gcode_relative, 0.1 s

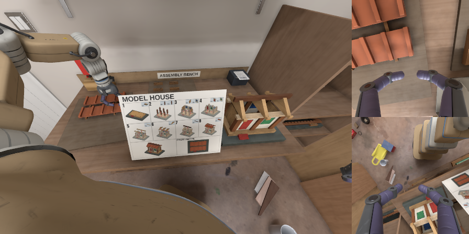R 293 -294 288, -1 0 -100, 1 100 0, 34, tips 0 -25 146, 0 25 147. L 373 531 87, 0 -1 -100, 46 -89 1, 24, tips 0 21 130, 0 -20 130. Base. Head 25 50. Camera 88 34 551, 58 27 -77, 42 -91 0

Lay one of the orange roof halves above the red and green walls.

T1 G91 G1 X0.0 Y0.0 Z0.0 A0.0 B0.0 C0.0 S34.3
T2 G91 G1 X-4.0 Y23.3 Z-5.1 A0.1 B-0.1 C1.8 S23.8
